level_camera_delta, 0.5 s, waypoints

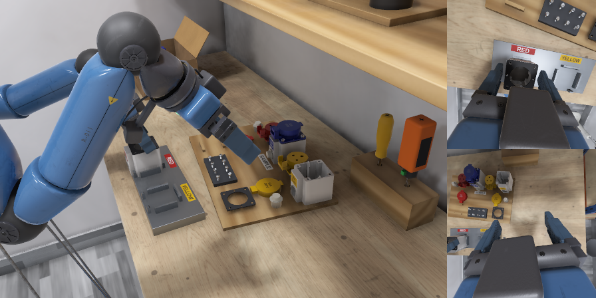R -10 327 543, 51 81 30, 50 0 -86, 94. L -234 510 869, 32 94 13, 38 0 -92, 76. Base. Camera 614, -4 54 84, 100 7 0

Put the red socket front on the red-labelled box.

R500500500 L520478506499502499500 B500500500
